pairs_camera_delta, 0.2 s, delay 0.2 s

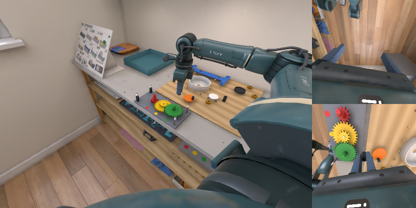R 111 -64 609, 0 74 67, 40 -62 67, 14. L -370 248 180, 0 75 67, -81 39 -44, 110. Base. Head -36 42. Camera 455, 0 -75 -67

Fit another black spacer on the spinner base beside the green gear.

R: position x=-24 y=+71 z=-81 rotation rx=-0.5 ry=+26.4 rz=+24.3 grip=-14 | L: position x=+0 y=+0 z=+0
